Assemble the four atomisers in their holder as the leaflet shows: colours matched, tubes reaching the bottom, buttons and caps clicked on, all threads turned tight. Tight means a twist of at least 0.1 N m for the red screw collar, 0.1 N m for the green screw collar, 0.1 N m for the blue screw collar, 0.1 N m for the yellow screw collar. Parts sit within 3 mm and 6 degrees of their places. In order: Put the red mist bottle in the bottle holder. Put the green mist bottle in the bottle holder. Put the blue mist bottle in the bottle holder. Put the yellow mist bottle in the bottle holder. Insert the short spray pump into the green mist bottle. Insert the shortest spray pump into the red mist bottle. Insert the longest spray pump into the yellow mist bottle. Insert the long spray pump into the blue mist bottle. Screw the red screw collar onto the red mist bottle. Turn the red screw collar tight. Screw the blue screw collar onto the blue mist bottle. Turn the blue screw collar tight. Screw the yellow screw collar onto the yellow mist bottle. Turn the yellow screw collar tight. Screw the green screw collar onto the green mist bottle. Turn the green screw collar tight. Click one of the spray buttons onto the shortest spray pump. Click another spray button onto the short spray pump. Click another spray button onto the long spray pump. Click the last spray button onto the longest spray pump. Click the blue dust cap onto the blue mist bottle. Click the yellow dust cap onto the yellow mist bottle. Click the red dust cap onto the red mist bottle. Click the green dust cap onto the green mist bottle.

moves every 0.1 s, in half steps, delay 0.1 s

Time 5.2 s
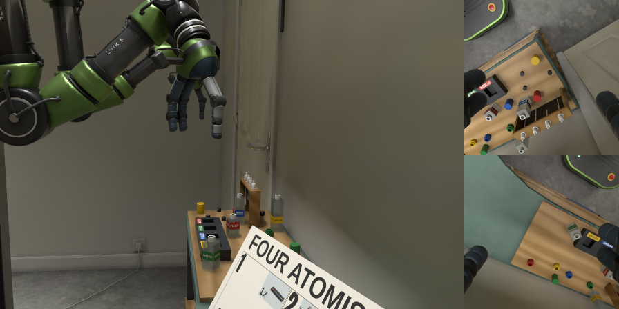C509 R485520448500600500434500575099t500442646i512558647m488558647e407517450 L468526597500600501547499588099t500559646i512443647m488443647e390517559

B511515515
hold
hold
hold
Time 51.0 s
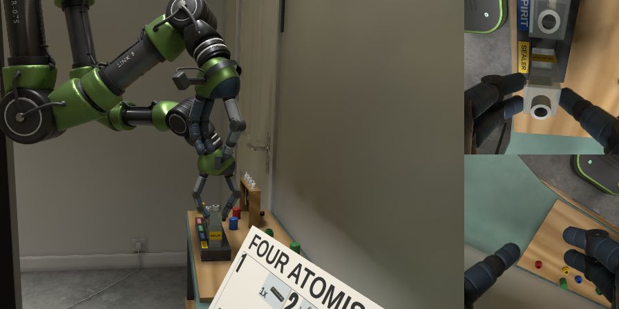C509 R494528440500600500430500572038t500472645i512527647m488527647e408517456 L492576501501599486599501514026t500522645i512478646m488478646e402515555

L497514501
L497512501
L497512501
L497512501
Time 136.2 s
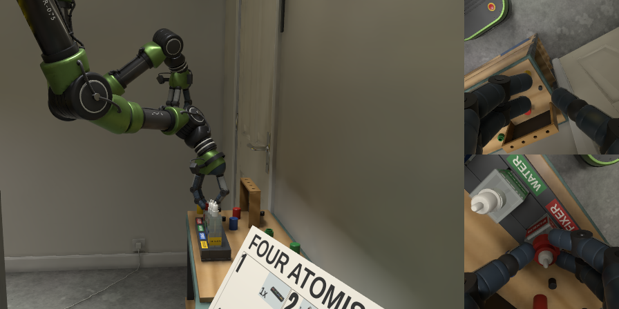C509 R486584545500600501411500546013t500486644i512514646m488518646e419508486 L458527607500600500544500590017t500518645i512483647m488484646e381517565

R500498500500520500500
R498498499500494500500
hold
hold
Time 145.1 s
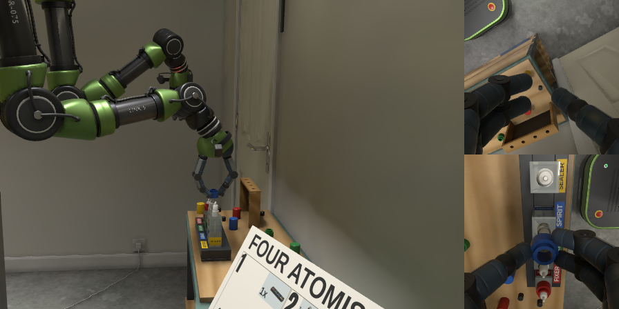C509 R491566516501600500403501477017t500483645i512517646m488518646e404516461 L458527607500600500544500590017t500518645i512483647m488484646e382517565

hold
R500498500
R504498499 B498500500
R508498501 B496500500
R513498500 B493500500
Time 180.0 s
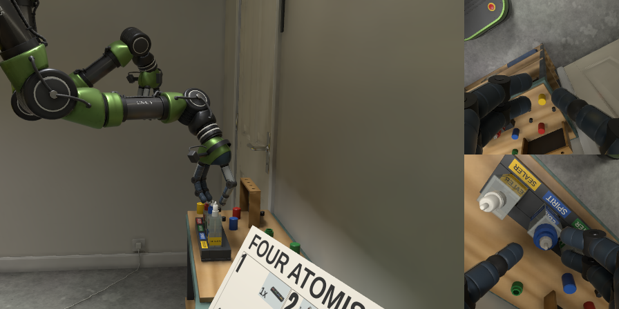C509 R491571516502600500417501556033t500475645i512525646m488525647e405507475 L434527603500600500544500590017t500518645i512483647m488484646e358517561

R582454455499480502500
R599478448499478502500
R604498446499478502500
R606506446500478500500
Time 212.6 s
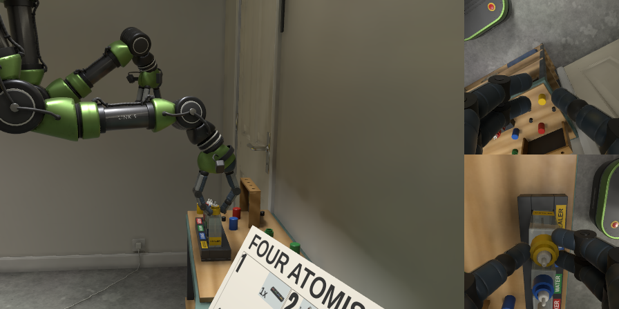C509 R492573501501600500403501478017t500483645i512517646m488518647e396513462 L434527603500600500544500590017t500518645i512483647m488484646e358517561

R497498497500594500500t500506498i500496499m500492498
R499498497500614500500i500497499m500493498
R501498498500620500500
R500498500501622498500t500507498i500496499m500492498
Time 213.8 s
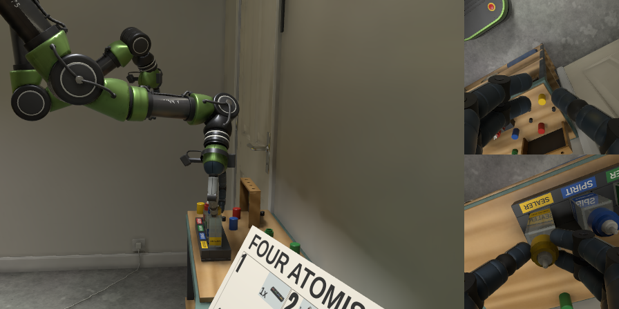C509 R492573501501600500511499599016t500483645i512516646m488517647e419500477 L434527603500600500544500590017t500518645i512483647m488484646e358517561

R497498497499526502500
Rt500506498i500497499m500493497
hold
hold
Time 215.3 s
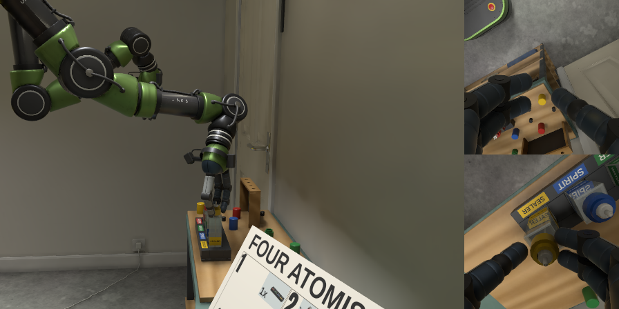C509 R492573501500600500535500594025t500479645i512520646m488521647e424496478 L434527603500600500544500590017t500518645i512483647m488484646e358517561

R498498499500392500500
R498498499501382498500
R499498497501378498500
R499498497499378497500t500499500i500501501
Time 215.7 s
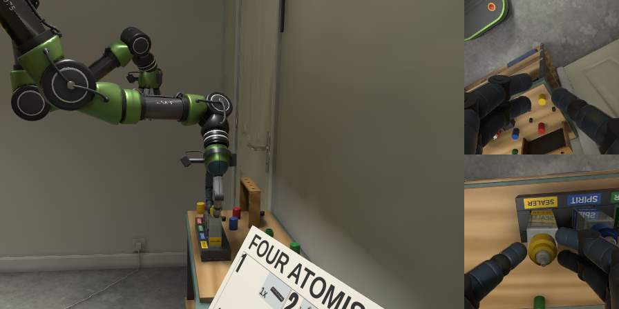C509 R492573501500600501474499597026t500478645i512521646m488521647e415503476 L434527603500600500544500590017t500518645i512483647m488484646e358517561

R499498497499378497500
R499498497499380497500i500501500
R499498497498380499500
R498498499501380498500
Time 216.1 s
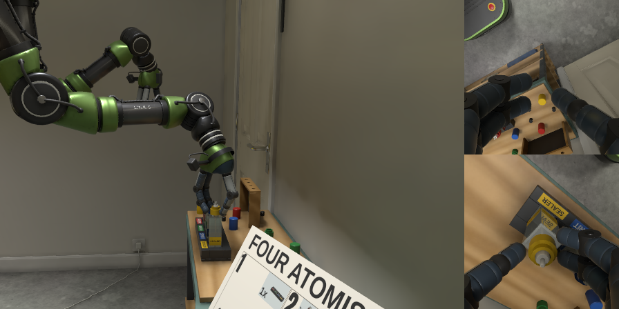C509 R492573501500600500422500562027t500477645i512522647m488521647e404510469 L434527603500600500544500590017t500518645i512483647m488484646e358517561

R498498499501378498500
R500498500501384498500
R501498498501420496500
R503498499501458496500
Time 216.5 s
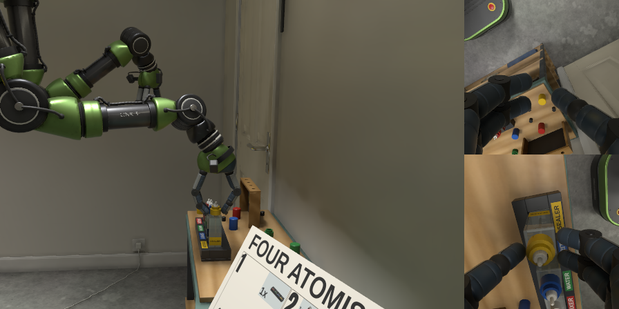C509 R492573501500600499401500488027t500477645i512522646m488521647e397513463 L434527603500600500544500590017t500518645i512483647m488484646e358517561

hold
hold
hold
hold
Rt500505500i500496500m500494500
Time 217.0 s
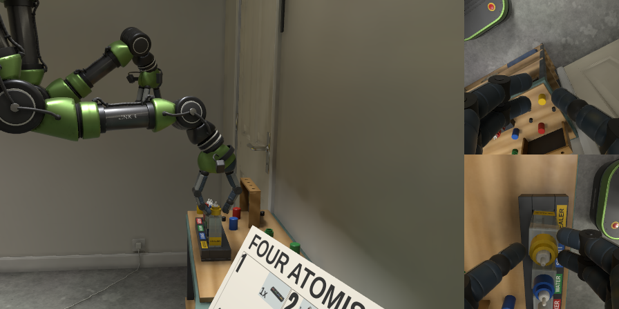C509 R493573501501600500403501477027t500477645i512522646m488521647e396513462 L434527603500600500544500590017t500518645i512483647m488484646e358517561

hold
Rt500505500i500496500
Rt500501500i500499500m500498499
Rt500504498i500498499m500496498
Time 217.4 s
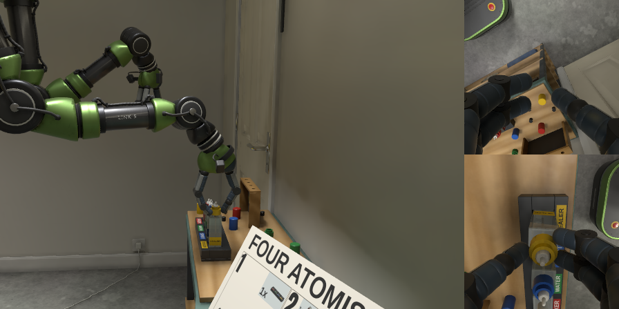C509 R493573501501600500403501477020t500481646i512518646m488518647e396513462 L434527603500600500544500590017t500518645i512483647m488484646e358517561

Rt500507497i500496498m500493497
R496500499500522500500t500507497
R497498497501560503500t500507498i500496499m500492498
R497498497502594501500t500506498m500493498
R499498497500614500500
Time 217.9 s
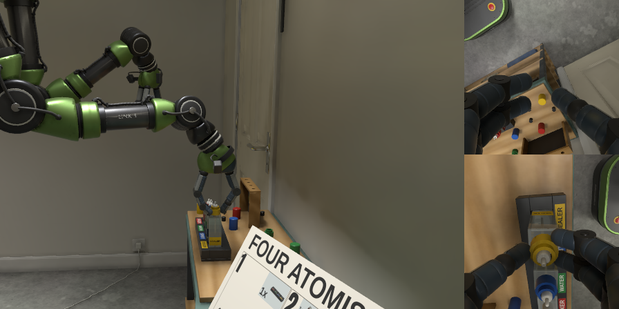C509 R492573501500600500401500489017t500482645i512517645m488517647e396513462 L434527603500600500544500590017t500518645i512483647m488484646e358517561

R501498498499620497500
R500498500498622499500t500508498i500496499m500492498
R500498500500622500500t500509497i500495498m500491497
R498498499500622500500i500494498m500490497
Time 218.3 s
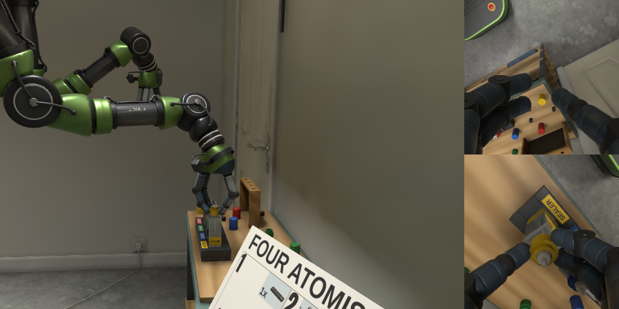C509 R492573501500600500416500555017t500482645i512517646m488517647e402510468 L434527603500600500544500590017t500518645i512483647m488484646e358517561

R499498497500622500500
R497498497498622499500
R497498497500622500500
R497498497499622502500
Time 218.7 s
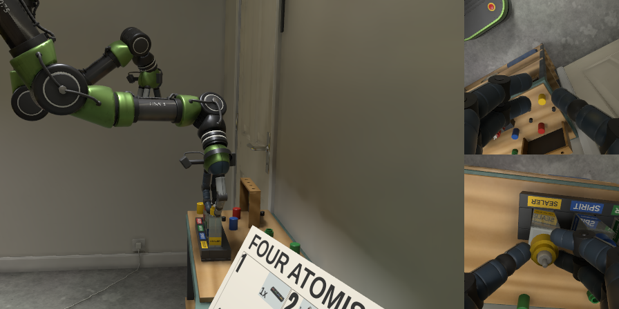C509 R492573501501600501475499597017t500483645i512516646m488517647e413504475 L434527603500600500544500590017t500518645i512483647m488484646e358517561

R497496497499600502500
R497496497499562502500
hold
Rt500505498i500497499m500493497
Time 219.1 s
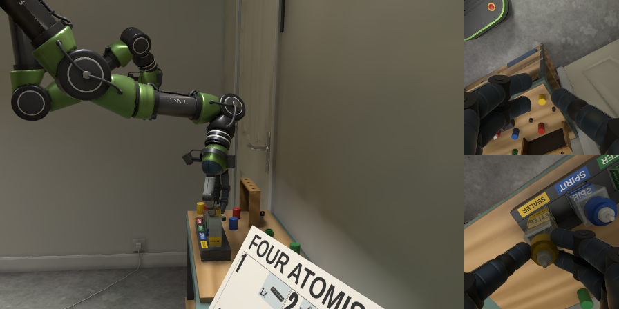C509 R492573501501600500534500594016t500483645i512516646m488517647e423497478 L434527603500600500544500590017t500518645i512483647m488484646e358517561

hold
R498498499
Rm500493498
hold
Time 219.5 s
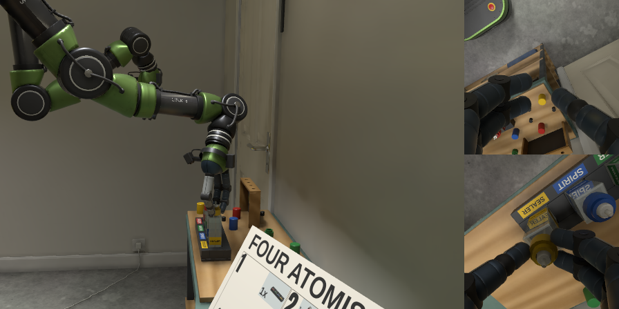C509 R492573501500600500537500593017t500482645i512516646m488517646e423497478 L434527603500600500544500590017t500518645i512483647m488484646e357517561

hold
Rt500505499i500498500m500495499
Rt500502500i500499500m500498500
Rt500499500i500501500m500501500
Rt500498500i500502500m500502500
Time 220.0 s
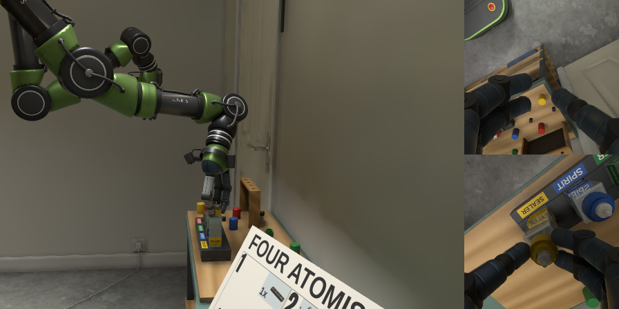C509 R492573501500600500537500593018t500482645i512517646m488518647e424497478 L434527603500600500544500590017t500518645i512483647m488484646e358517561

Rt500497499i500503499m500502499
Ri500502500
Rt500499500i500501500
hold
R498498499500494500500m500501500
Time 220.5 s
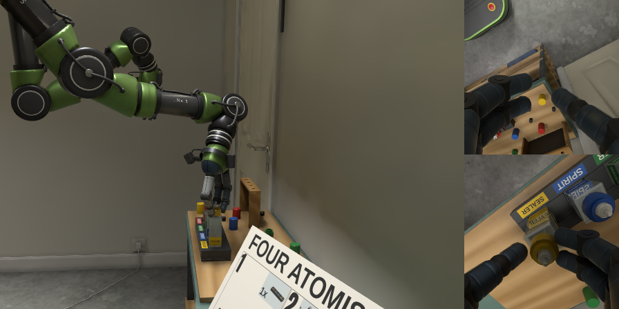C509 R492573501500600500537500593024t500479645i512519646m488520646e424497478 L434527603500600500544500590017t500518645i512483647m488484646e358517561

R498498499500460500500m500502500
R499498497500420500500
R499498497500392500500t500499500i500501500
R499498497498382499500
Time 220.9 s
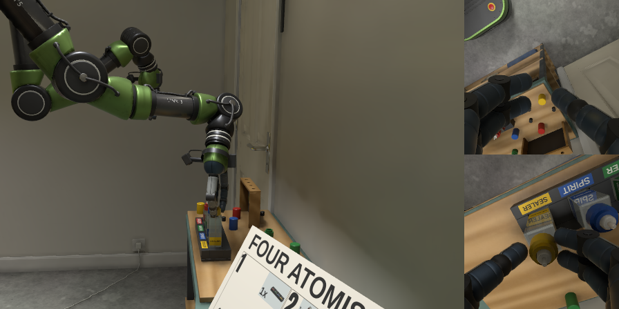C509 R492573501500600501518499598024t500479645i512519646m488521646e421499478 L434527603500600500544500590017t500518645i512483647m488484646e358517561

R499498497499380497500i500502501
R499498497499378497500
R499498497499378497500
R498498499499378497500
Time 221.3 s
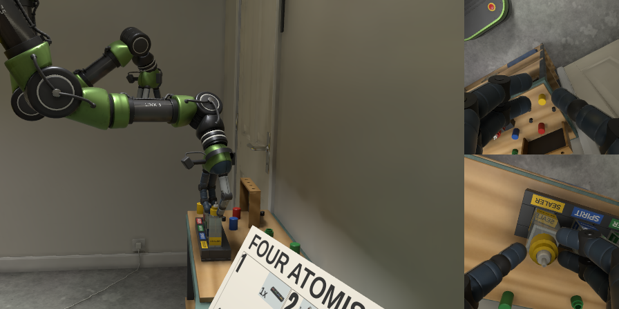C509 R492573501500600500441499581027t500478645i512521647m488522646e409506473 L434527603500600500544500590017t500518645i512483647m488484646e358517561

R498498499501380498500
R498498499501380498500
R499498497501378498500
R501498498501384498500t500499501
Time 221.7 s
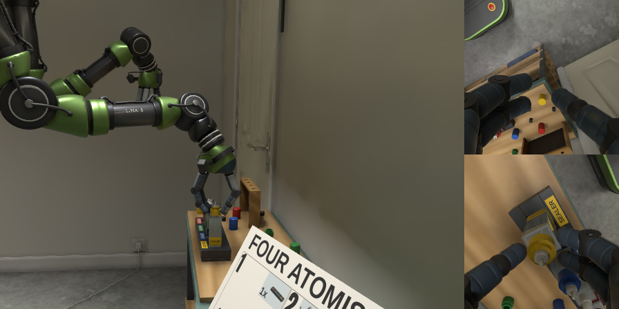C509 R492573501499600500405499530027t500478645i512522647m488522646e399512466 L434527603500600500544500590017t500518645i512483647m488484646e358517561

R501498498501420496500
R503498499501458496500
R498500499
hold
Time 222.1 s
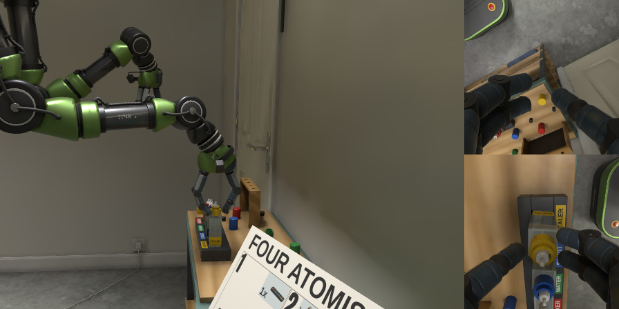C509 R493573501501600500403501477028t500477646i512522647m488522646e396513462 L434527603500600500544500590017t500518645i512483647m488484646e358517561

hold
hold
Rt500506500i500495500m500496500
hold
Rt500505500i500495500m500496501
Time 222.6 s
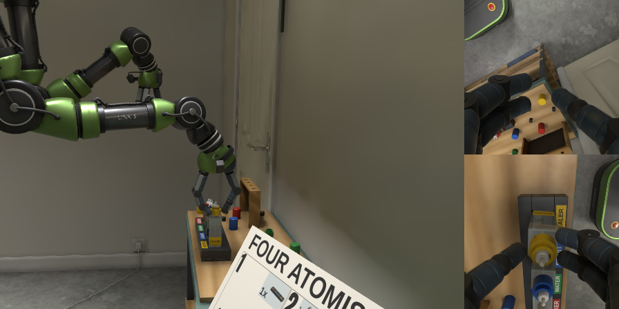C509 R492573501501600500403501477023t500480646i512519647m488520646e396513462 L434527603500600500544500590017t500518645i512483647m488484646e358517561

Rt500502499i500499500m500499500
Rt500506498i500497499m500497499
Rt500509496i500494497m500494497
R498498499500522500500m500493497
R499498497501560503500t500510497i500493498m500492498
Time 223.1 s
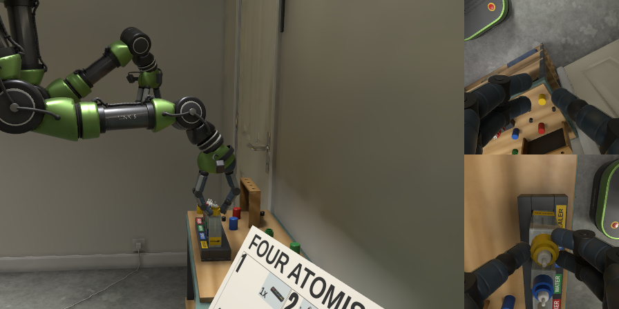C509 R492573501501600500403501477018t500482645i512517647m488519647e396513462 L434527603500600500544500590017t500518645i512483647m488484646e358517561

R499498497502596501500t500510497i500492498m500491498
R499498497500614500500m500491497
R498498499499620497500
R498498499498622499500t500509497
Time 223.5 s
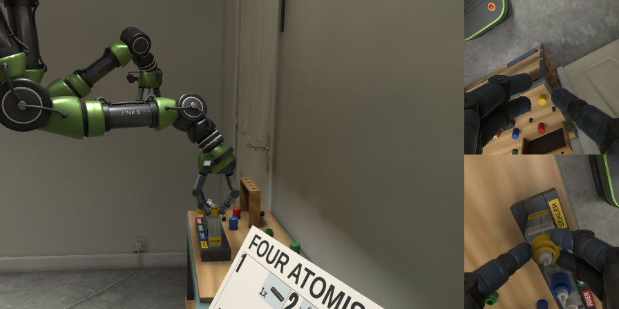C509 R492573501500600501402499522016t500484645i512516646m488518647e398512465 L434527603500600500544500590017t500518645i512483647m488484646e358517561

R499498497498622499500
R499498497500622500500
R499498497500622500500t500508497i500494498m500492498
R498498499500622500500
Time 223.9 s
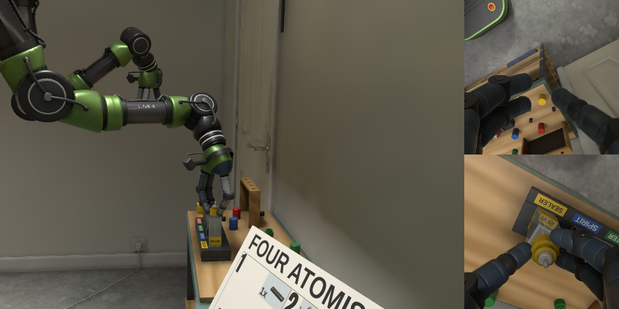C509 R492573501500600501442500581016t500483645i512516646m488518646e407508472 L434527603500600500544500590017t500518645i512483647m488484646e358517561

R496498499499622502500
R496498499499622502500
R497496497499600502500
R497496497499562502500
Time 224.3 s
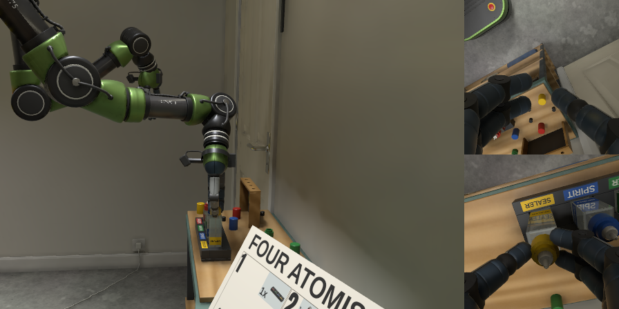C509 R492574501501600501511499599016t500483645i512516646m488518647e419500477 L434527603500600500544500590017t500518645i512483647m488484646e358517561

hold
Rt500507497i500495498
hold
hold
